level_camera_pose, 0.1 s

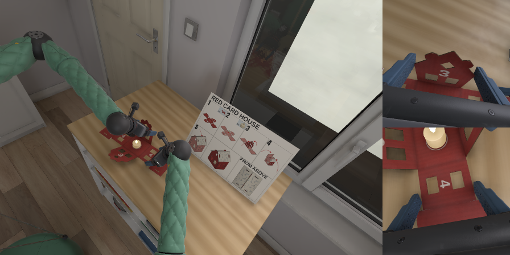R -63 848 536, -51 79 35, 56 0 83, 89. L -118 787 652, 39 72 57, 83 0 -56, 97. Camera 864, 10 76 65, 99 -12 0
R484712384449579535556500583089 L470697413539572557583500444097

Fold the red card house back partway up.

R484713384450579535557499582083 L467697409538573557583500444093
